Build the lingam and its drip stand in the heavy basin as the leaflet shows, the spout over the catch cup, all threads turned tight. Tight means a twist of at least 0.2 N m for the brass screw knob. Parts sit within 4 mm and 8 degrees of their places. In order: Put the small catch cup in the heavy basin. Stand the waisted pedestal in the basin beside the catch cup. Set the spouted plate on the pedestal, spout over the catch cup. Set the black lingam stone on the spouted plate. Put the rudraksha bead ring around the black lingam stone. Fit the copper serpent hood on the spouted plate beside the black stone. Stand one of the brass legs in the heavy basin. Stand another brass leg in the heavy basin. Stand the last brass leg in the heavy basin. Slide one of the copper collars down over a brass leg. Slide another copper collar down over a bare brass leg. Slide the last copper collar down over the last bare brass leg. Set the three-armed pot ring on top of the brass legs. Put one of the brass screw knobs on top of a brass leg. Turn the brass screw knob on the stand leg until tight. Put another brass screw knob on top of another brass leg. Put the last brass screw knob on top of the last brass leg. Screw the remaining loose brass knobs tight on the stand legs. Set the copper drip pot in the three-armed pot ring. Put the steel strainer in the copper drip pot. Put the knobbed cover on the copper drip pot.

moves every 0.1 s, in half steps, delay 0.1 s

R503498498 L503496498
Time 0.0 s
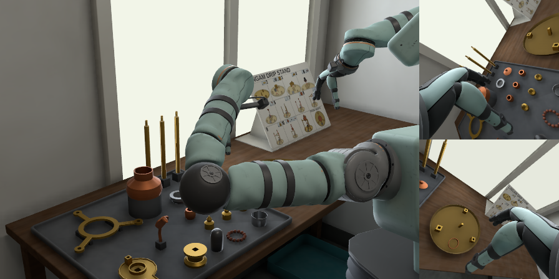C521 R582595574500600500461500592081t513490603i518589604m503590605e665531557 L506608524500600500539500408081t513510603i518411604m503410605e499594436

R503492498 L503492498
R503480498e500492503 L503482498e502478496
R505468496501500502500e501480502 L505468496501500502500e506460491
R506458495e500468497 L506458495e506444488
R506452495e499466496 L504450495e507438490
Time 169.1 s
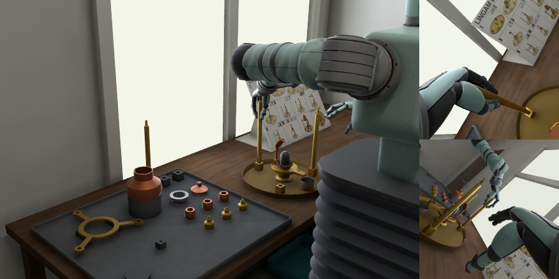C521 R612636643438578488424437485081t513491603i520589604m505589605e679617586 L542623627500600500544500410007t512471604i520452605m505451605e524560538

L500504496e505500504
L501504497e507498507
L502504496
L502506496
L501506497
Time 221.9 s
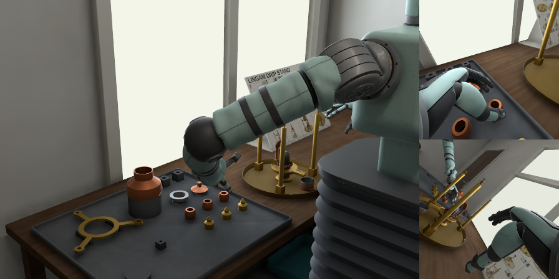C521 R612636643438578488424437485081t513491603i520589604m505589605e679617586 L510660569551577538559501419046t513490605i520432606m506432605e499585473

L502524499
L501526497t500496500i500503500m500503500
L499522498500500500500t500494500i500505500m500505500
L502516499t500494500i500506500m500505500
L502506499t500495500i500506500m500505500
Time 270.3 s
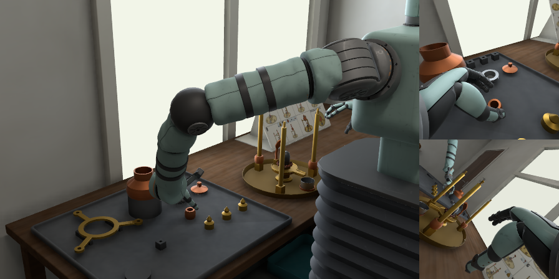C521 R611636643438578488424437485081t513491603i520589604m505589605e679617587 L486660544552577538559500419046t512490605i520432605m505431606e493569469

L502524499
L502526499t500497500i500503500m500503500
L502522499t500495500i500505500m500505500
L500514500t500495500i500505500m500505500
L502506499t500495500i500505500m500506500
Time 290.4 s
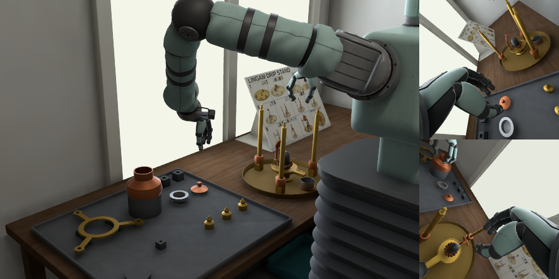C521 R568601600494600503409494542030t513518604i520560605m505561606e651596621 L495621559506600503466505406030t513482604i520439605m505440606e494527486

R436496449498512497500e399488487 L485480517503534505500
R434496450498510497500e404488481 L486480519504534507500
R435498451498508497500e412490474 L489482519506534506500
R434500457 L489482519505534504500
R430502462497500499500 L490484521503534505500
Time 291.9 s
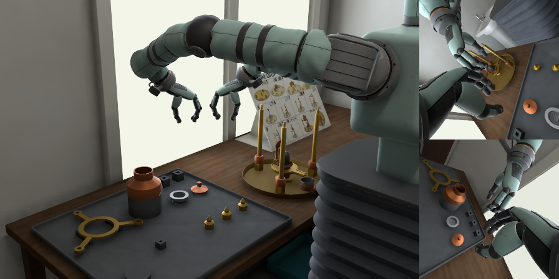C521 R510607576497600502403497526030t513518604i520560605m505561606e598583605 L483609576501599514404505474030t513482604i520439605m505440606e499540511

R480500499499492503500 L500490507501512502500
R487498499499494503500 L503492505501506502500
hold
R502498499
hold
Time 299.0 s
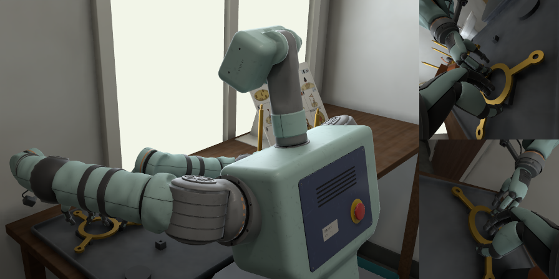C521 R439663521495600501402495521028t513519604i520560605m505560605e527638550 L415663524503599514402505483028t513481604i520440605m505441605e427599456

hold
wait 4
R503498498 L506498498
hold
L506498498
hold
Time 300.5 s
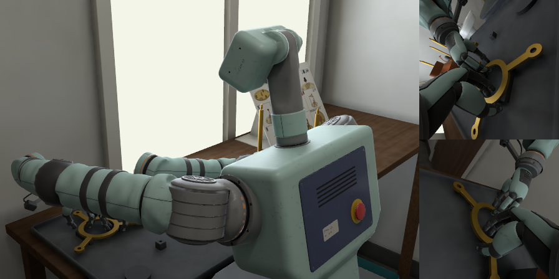C521 R438667522495600501402495521023t513521604i520557605m505557605e528638551 L415666524502599514402505483023t513478604i520443605m505443605e428602458

Rt500503500i500496500m500496500 Lt500496500i500504500m500504500
R503496498t500503500i500496500m500496500 Lt500496500i500504500m500504500
Rt500503500i500496500m500496500 Lt500496500i500505500m500499500
Rt500503500i500496500m500496500 Lt500496500i500505500
Rt500503500i500495500m500501500 Lt500496500i500505500
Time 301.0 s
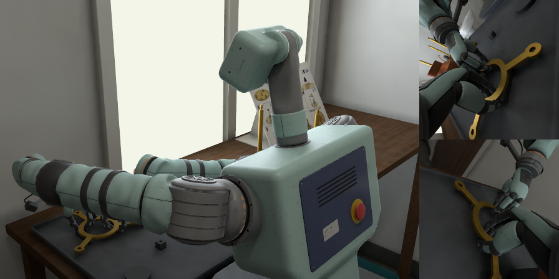C521 R438667522495600501402495521013t513526604i520552605m505552605e529639551 L415667524502599514402504483012t513472604i520449605m505446605e428602459

Rt500503500i500501500m500501500 Lt500496500i500502500
Rt500504500i500501500 Lt500498500
Rt500502499i499497499m500498499 Lt500495498i499504498m500502499
Rt500506498i499493498m500495498 Lt501490497i499506498m500505499
Rt501510496i499491497m500493497 Lt501487495i499508497m500506498
Rt501511496
Lt502487495i498508497
hold
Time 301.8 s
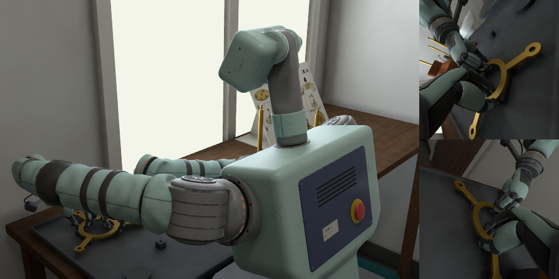C521 R438668522495600501402495521008t513529604i520549605m506551604e528639551 L415667524502599514402504483007t512469604i521451605m505447604e428602459

L505496497t502488496
hold
R504494500
hold
hold
hold
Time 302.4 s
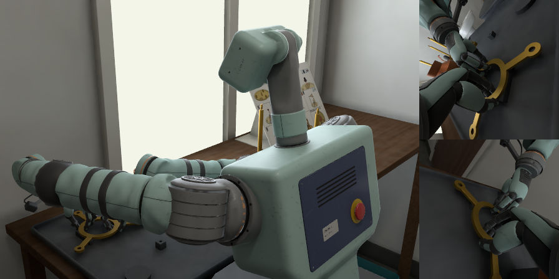C521 R439667522495600501402495521008t513529604i520549605m506551604e529639551 L415667524502599514402504483007t512469604i520451605m505447604e428602458

R502480499t501509497m499496499 L503480498
R502464499t501507498i499495498m499497499 L505462497
R505452497 L508450495
R510446493i499495499 L512446492
R521446484t501508498 L522446483
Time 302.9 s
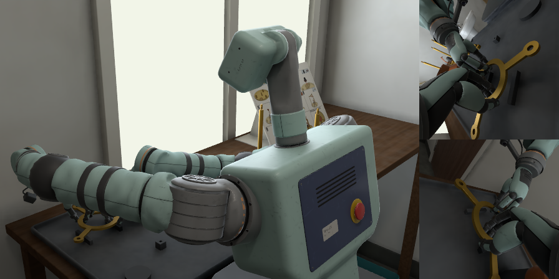C521 R439660521495600501402495521009t513529604i520549605m505551605e527637551 L416659524502599514402504483007t512469604i520451605m505447604e427598456

R534452471t501510497i499494498m500496498 L535452470
R549460454t502511496i498493497m500495498 L551460453
R560466442t502512496 L562466441
R564472440m500495498e498500497 L565472439
R561474444i499493498 L563474443
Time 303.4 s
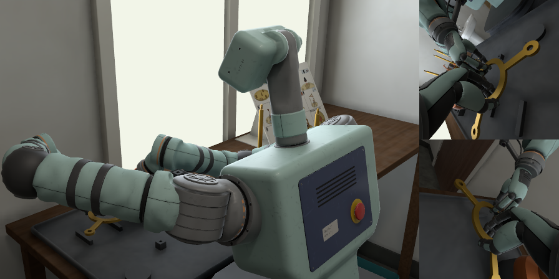C521 R450649510494600501402494521008t513529604i519549605m505551605e527636552 L427649512501599514402503483007t512469604i520451605m505447604e423588440

R552478452 L553476454
R542482461 L543480463499500498500
R530486473 L532486472
R521490481 L521490481
L512494490t503487496
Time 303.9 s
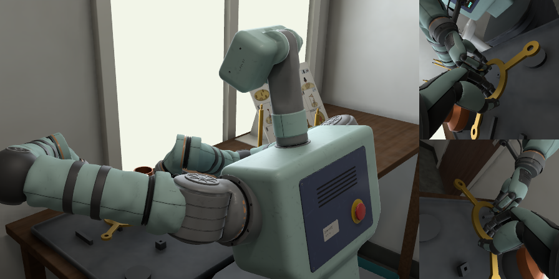C521 R461645500495600501402494521008t513529604i520548605m506550605e525635550 L439645502501599514402503483007t512469604i520451605m505448604e422583425

R505496497
hold
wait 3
L503496501
hold
hold
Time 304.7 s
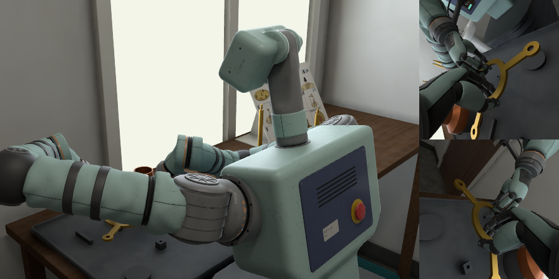C521 R462645499495600501402495521008t513529604i520549605m506550605e525634550 L439645501502599514402504483007t512469604i520451605m505448604e422582424

R503494501 L503494501
R503486498e500486504 L504486500
R503474498e504462507 L504474500501500502500e503492501
R506462498e512442507 L506460498e506484498
R506452498501500502500e515432505 L506452498e510472501
R506444498e514428503 L503446498e511466502
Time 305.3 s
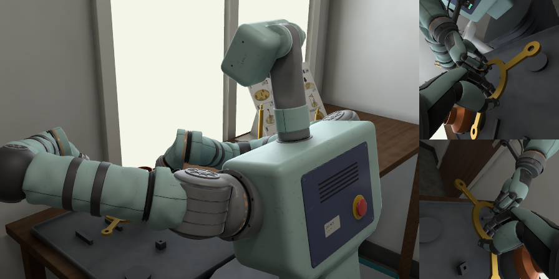C521 R462641499495600501402495521008t513529604i520549605m506550605e525626551 L439640501501599514402504483007t512469605i520451605m505448604e423580423

R503444498e513432501 L504444500e511464502
R502450499e513438499 L503450501e511464502
R501454502e515444497 L501456502e509466503
R503456501e515446498 L503456501501500502500e509466504
R503456501e515448498 L504456500t504487495e509466504
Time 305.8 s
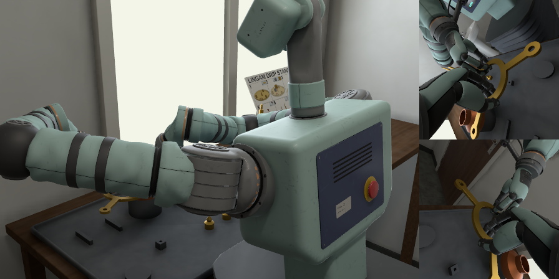C521 R462627499495600502402494521008t513529604i520549605m506550605e529608551 L439626501501599514402504483007t512469605i520451605m505447604e426569423

R504456500e514450496 L504456500e510466505
R504458500e514450496 L504458500e509464506
R503456501e512448497 L503456501e509464506
R503454501e510448496 L503454501500500500500e509466506
R503458501e510454496 L503460501e509468506
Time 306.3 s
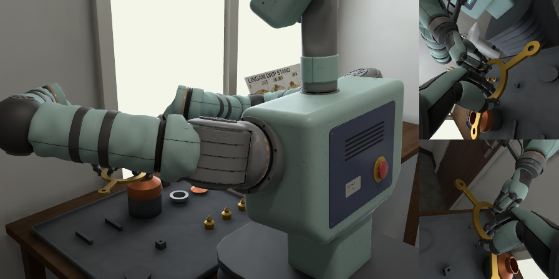C521 R462615499495600502402494521008t513529604i520549605m506550605e532593550 L439615501501599515402503483007t513469604i520451605m505447604e429559424

R503460501e510456496 L503462501e509470506
R503460501e510454496 L503460501e508470505
R503464501499500498500e510454496 L503462498e509470506
R503472501e511460495 L504472500e507474507
R503482501e509474499 L503484501500498500500
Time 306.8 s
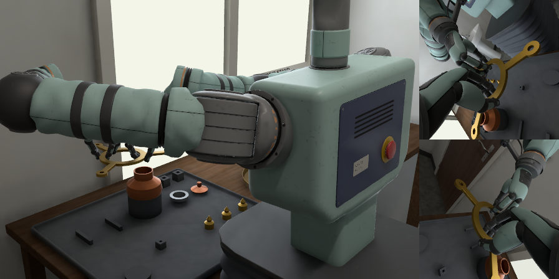C521 R462605499495600501402495521008t513529604i520549605m506550605e535580549 L439605501501599514402503483007t513469604i520451605m505447604e431550424

Re503490501
hold
L503494501500500500500
hold
hold
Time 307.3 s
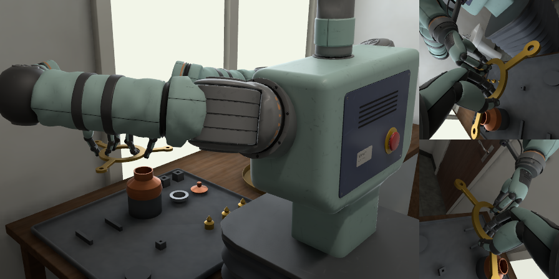C521 R462604499496600501402496521008t513529604i520548605m506550605e536576549 L439604501501599514402504482007t513469604i520451605m505447604e431548424

B500498500
B500493500
B499485500
B499476500
L510492505498500501500 B498467500
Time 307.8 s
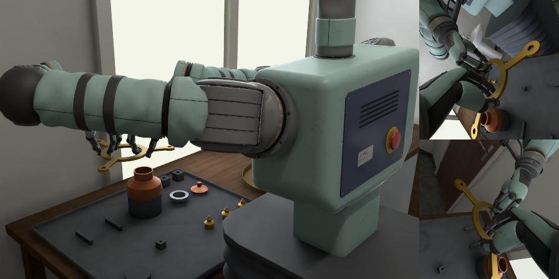C521 R464604501496600502402496521008t513529604i520549605m506550605e538576551 L441604503502599515402504482007t513469604i520451605m505447604e434548427

B498460500
B498453500
B497447500
B497441500
B497438500
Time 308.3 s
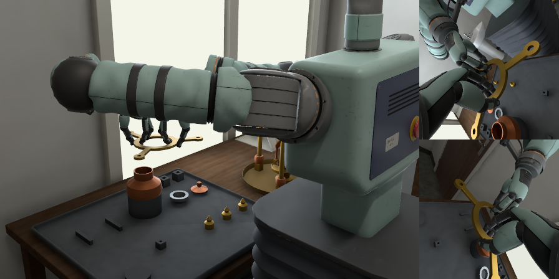C521 R481604517496600501402495521008t513529604i520548605m506550605e556576567 L459603519501599514402504482007t513469604i520451605m505448604e451548443

B497435500
B497432500
R504496500 B497431500
B497432500
B497433499
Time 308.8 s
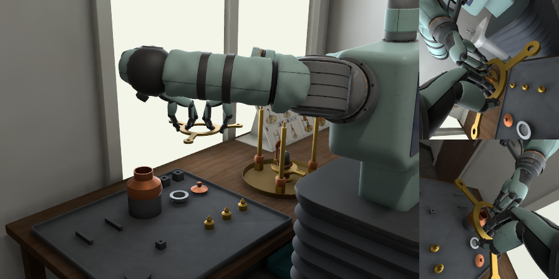C521 R508604542496600501402495521008t513529604i520549605m506550605e582576592 L485603545501599514402504482007t513469604i520451605m505447604e478548468

B496435499
B497439500
L503496498 B497444500
B497449500
B498456500
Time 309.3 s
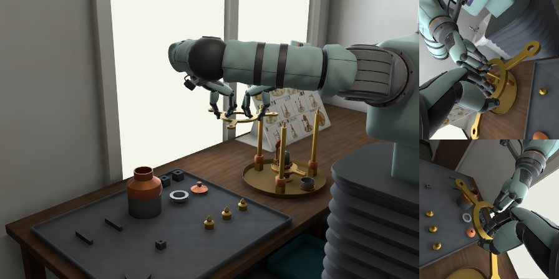C521 R534604567495600501402495521008t513529604i520549605m506550605e607576616 L511603569501599514402504483007t513469604i520451605m505447604e503548492

B499463500
B499471500
B499479500
B499488500
hold
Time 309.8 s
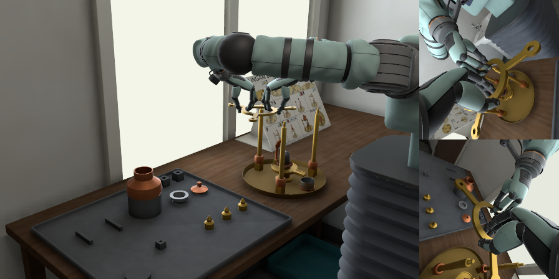C521 R548604580495600501402495521008t513529604i520549605m506550605e621576629 L525603582501599513402504483007t513469604i520451605m505447604e517548505

hold
hold
Li499507498m499504499
hold
hold
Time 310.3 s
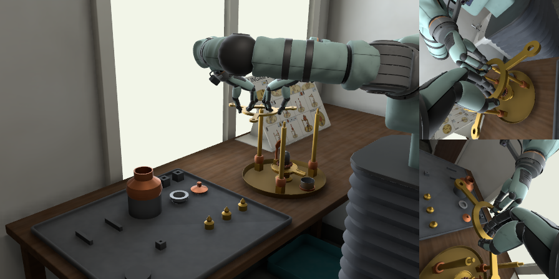C521 R548604579496600501402496521008t513529604i520549605m506550605e622576629 L525604582502599514402504483007t513469604i520451605m505447604e518548505

Rt501513496i499494498m499496499
hold
hold
hold
R514496510 L514496510
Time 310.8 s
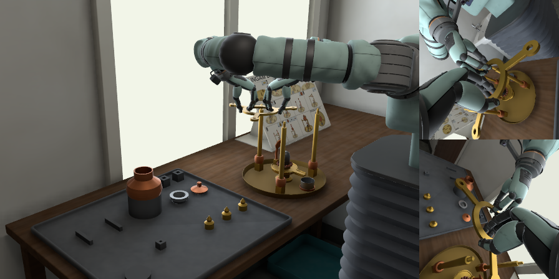C521 R548604580496600501402495521008t513529604i520549605m505551605e622576629 L525603582501599514402504483007t513469604i520451606m505447605e518548505

R528496525 L528496525
R542496540503500501500 L542494540503500501500
R554496551 L554494551
R561496558504500500500 L561496558504498500500
R564496563 L565496561
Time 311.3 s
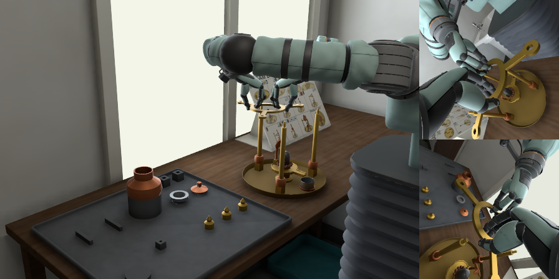C521 R556604588495600502402495521008t513529604i520549606m505551605e630577637 L533603590501599515402504483007t513469604i520451606m505447605e519549512

R563496562504498500500 L564496559506498501500
R557500556 L559498555
R544512543503500498500 L545510540
R530522528 L529522527
R515524512 L515524512
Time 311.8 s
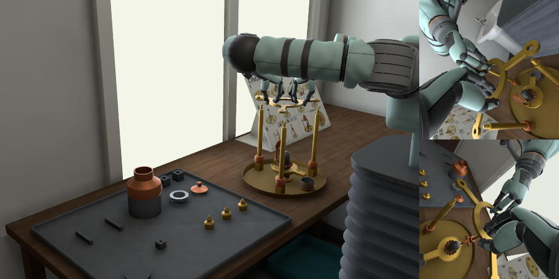C521 R571605604495600506402494520008t513529604i520549606m505551606e649578647 L548605606501598517402504482007t513469604i520451606m505447605e523552525

R506520501 L506518501
R501508497 L500508496503500501500
L500500496
hold
hold
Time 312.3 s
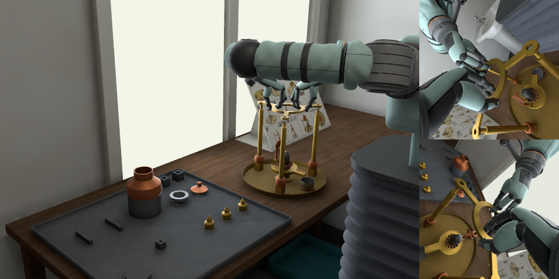C521 R573610606496600506402495520008t513529604i520549606m505551606e653581647 L550610608501598519402504482007t513469604i520451606m505447605e523555527

R503498498503500501500 L503496501503500501500
R502500499504502502500
L502498499503500501500
R502498496503500501500 L502498496503500501500
L502496496503500501500
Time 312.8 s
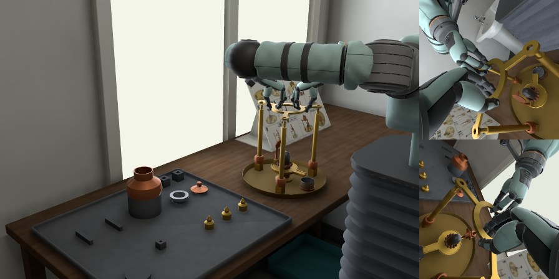C521 R573610606495600508402493520008t513529604i520549606m505551606e653581647 L550610608501598520402504482007t513469604i520451606m505447605e523555526

hold
hold
Lt503488495m500505497
hold
hold
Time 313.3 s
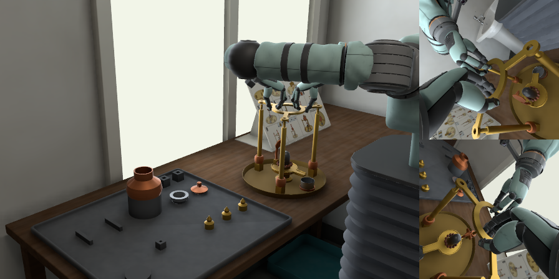C521 R573611606495599509402493520008t513529604i520549606m505551606e652581647 L550610608501598521402504483007t513469604i520451606m505447604e523555526

R501496497 L501496497
hold
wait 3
R502496499497500499500 L502496499497500499500
hold
R503496501497500499500 L503496501497500499500
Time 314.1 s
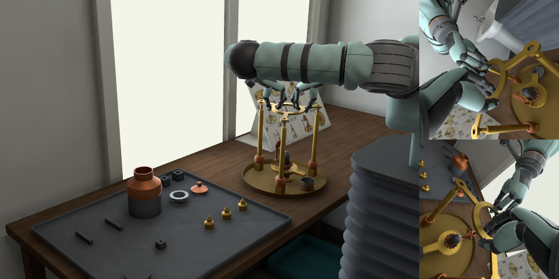C521 R573611606495600508402493520008t513529604i520549606m505551606e652581647 L550610608501598520402504483007t513469604i520451606m505447604e523555526

hold
R503496498 L503496498
hold
hold
R502500496 L501500497
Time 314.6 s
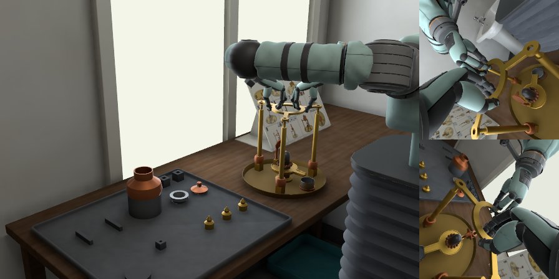C521 R573611606495600507402494520008t513529604i520549606m505551606e653581647 L550610608501598519402505483007t513469604i520451606m505447604e524555527

R502502496500502500500 L501504497
R501504497 L502504499
R502504499t502511496m500494497 L502504499
R503504498 L503504498
R503504498 L503502498
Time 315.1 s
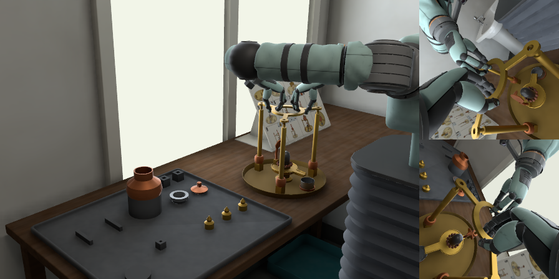C521 R573612606495600507402494521008t513529604i520549606m505551605e653582647 L550612608501598519402505483007t513469604i520451606m505447604e524556527

L502500496
hold
hold
hold
R501502497 L502502499
R502508499 L502508499
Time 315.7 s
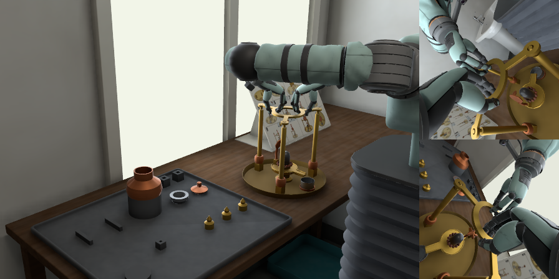C521 R573613606495600506402494521008t513529604i520549606m505551605e653583647 L550613608501598519402505483007t513469604i520451606m505447604e524557527

R502508499 L502508499
R503506498 L502506499
R503504498
L501498497
hold
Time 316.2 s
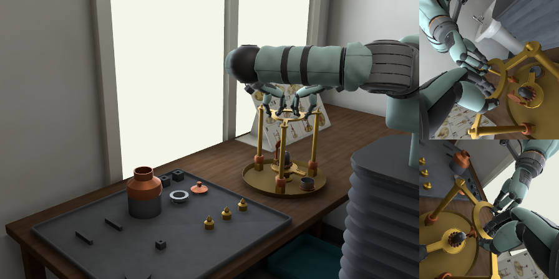C521 R573616606495600507402494521008t513529604i520549606m505551605e654585646 L550616608501598519402505483007t513469604i520451606m505447604e524558527

hold
Rt501509497i500495498m500496498 L502496499498502501500t502491497i499506498m500504499
Rt500503499i500498499m500499499 Lt501497499i500502499m500501499
Rt500499500i500501500m500501500 L502496499500500500500t500501500i500499500m500499500
Rt500499500i499501500m500501500 Lt500501500i500499500m500499500
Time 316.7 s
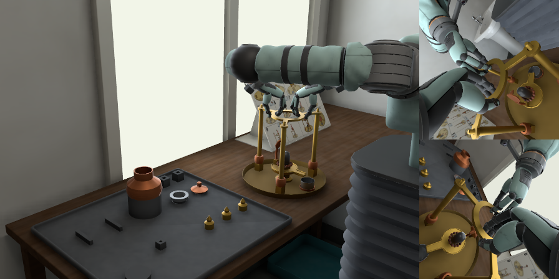C521 R573616606495600506402494521010t513528604i520550606m505552605e654585646 L550616608501598518401504483009t513470604i520450606m505446604e524558528

Rt500498500i499502500m500502500 Lt500502500i500498500m500498500
Rt500498500i500502500m500502500 Lt500502500i500498500m500498500
Rt500494500i500507500m500505500 Lt500507500i499493500m500494500
Rt500493500i500508500m500506500 L503498498t500509501i500492500m500492501
Lm500495501
Rt500496500
Lt500502500m500502500
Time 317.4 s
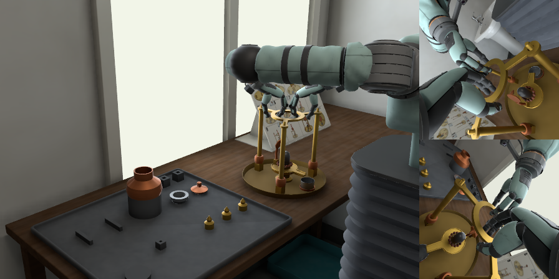C521 R573616606495600507402494521025t512521604i520559606m505559605e654585646 L550616608501598518401504483026t513479605i520441606m506438605e524558528

hold
hold
hold
R501492497 L501482497
R501488497 L501464497
R502482499 L501446497500496500500
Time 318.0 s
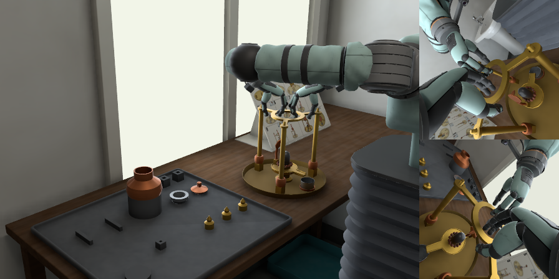C521 R573615606495600506402494521028t512519604i520560606m505559605e654585646 L550613608501598518401504483028t512481605i520440606m506440605e524557528

R502478499 L498436494500492500500t500502500i500498500m500498501
R503472498 L495448489499486498500t500507500i500493500m500493501
R503468498 L491470482498478497500t500507500m500494500
R502464499 L489486479498472497500
R502460499498500501500 L485494476498468497500
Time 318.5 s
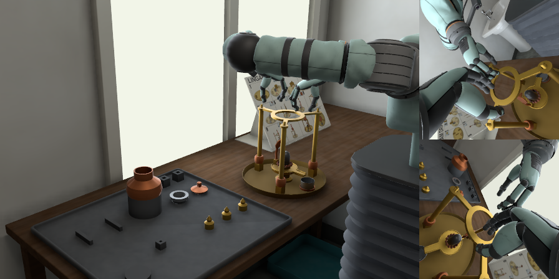C521 R573609606495600507402494521028t512519604i520560606m505560605e653581647 L548602605500598517405505470039t512486605i520434606m506434606e522551522

R505462504499500503500 L484498475498466497500m500499500
R511466510500500504500 L485500476498466497500
R521474518500500507500 L485502476498466497500
R525482524502500511500 L487502475498466497500
R529488531501502513500 L487502475498466497500
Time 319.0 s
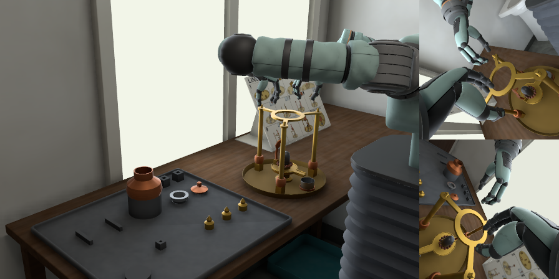C521 R576601609490599506403489521028t512519604i520560606m505560605e656575650 L543602599498599515420507440042t512488605i520433606m506433605e518549510

R533492533500502514500e568518506 L485502476498464497500
R534494535501500516500 L485502476498464497500
R534496538501500516500 L484502475498466497500
R534498538501500516500 L484500475498466497500
R530500533500498514500 L485502476496468498500e502474477
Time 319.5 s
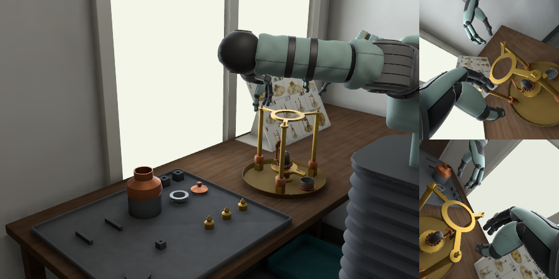C521 R584599619476597507406475522028t512519604i520560606m505560605e675578652 L538604592496599512445508417042t512488605i520433606m506433605e517546499

R519500519501498509500e540502496 L491500487499480498500e506454498
Re515502498 L500498496500494500500e511440517
R501498502 Le514438526
Le518436529
Le518448529
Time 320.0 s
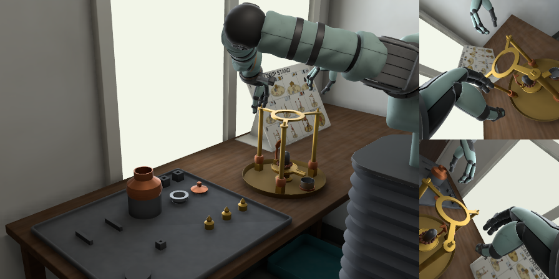C521 R587599623471595507407470521028t512519604i520560606m505560605e686579651 L537604590496599511455508411042t512488605i520433606m506433605e519533499

Le519454526
Le519458526
Le518464524
L502496499e516472525
R501498497 Le514478522
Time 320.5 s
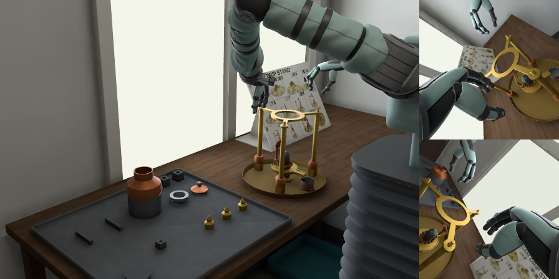C521 R587599623471595507407470521028t512519604i520560606m505560605e686579651 L536604590496599511455508411042t512488605i520433606m506433605e525520506

Le516476521
Le516478521
Le515482519
R503498498498500501500t500498501i500502500m500502500 L501498497500498500500e515482519
R512500511499498506500t500492501i500508500m500508500 L495498489499486498500
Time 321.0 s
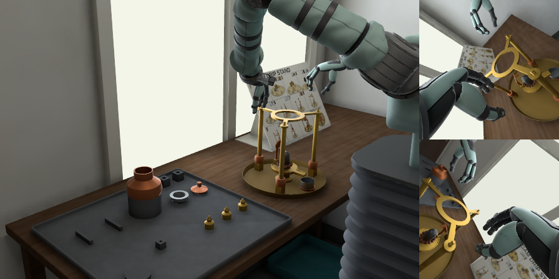C521 R587600623471595507407470521028t512519604i520560606m505560605e685579651 L536604590496599511456507411042t512488605i520433606m506433605e529514511

R523502525500494512500 L489500479498472497500
R528504529500492514500 L484502475498466497500
R526506529498492515500 L484500475498464497500
R523510528498492515500 L484502475498464497500
R520512528497492514500 L484504475496466498500
